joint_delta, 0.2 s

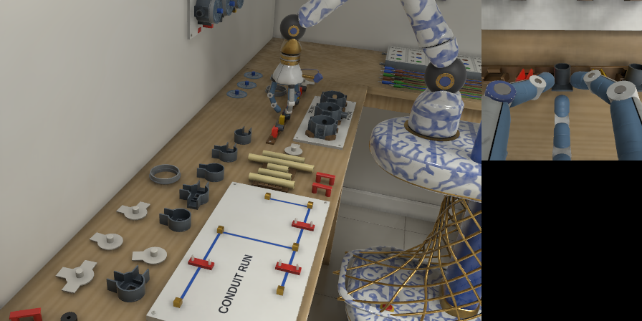R joints 4 26 14 107 -8 48 -45, 500 55 46, 0 0 -100, 51 86 0, 22, tips 0 -18 147, 17 10 147, -17 10 147. Torso joints 490. Base. Camera 255 1476 655, 22 -84 -49, -96 -28 5

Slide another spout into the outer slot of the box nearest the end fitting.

R500501499502499496500490t500506499i495497499m505497499 B500500500
